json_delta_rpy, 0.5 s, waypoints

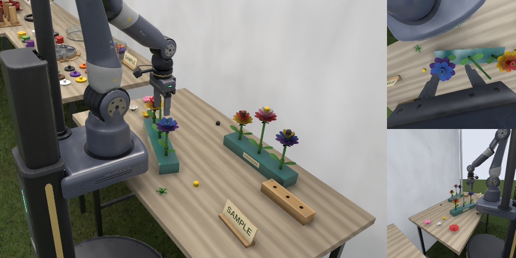R 273 24 234, 1 0 -100, 8 100 0, 66. Base. Camera -359 -1013 876, 52 69 -51, 82 -57 6

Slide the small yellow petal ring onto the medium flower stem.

{"arm": {"position": {"x": 2.9, "y": 147.4, "z": -10.7}, "rotation": {"roll": 0.5, "pitch": 0.3, "yaw": -0.8}, "grip": 0.54}}
